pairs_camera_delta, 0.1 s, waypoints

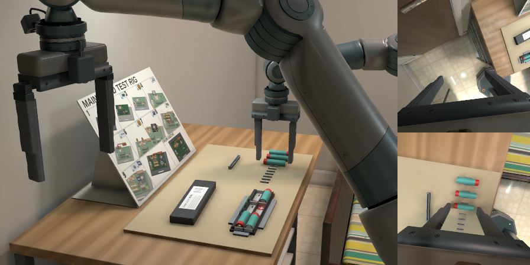R 219 70 1561, 2 95 32, 94 9 -32, 81. L -189 38 819, 2 95 31, 59 -26 76, 128. Base. Camera 599, -1 -95 -32

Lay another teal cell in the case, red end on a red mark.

R: position x=+0 y=+4 z=+1 rotation rx=-0.3 ry=-0.3 rz=+0.0 | L: position x=+0 y=+0 z=-1 rotation rx=+0.1 ry=+0.0 rz=+0.0 | base forward=+0 left=+0 turn_left=+0.0
